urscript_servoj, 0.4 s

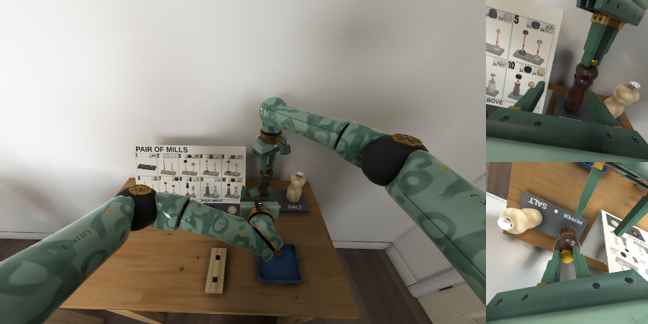R joints 93 9 -89 53 121 -108 43, 604 -87 198, 0 -1 -100, -58 82 -1, 23. L joints 75 2 -110 94 32 -116 -32, 529 -45 154, 96 0 -27, 0 -100 0, 82. Torso joints 336. Base. Camera 152 1 602, 76 1 -65, 1 -100 0
servoj([1.6284, 0.1616, -1.5464, 0.9275, 2.1059, -1.8839, 0.7541]) # right
rq_move(202) # right
servoj([1.3045, 0.0363, -1.9147, 1.6482, 0.5635, -2.0328, -0.5512]) # left
rq_move(64) # left
set_torso([0.336])
set_base([0.000, 0.000, 0.0000])

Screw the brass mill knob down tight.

servoj([1.6399, 0.1585, -1.5702, 0.9186, 2.1275, -1.8728, 0.9463]) # right
rq_move(255) # right
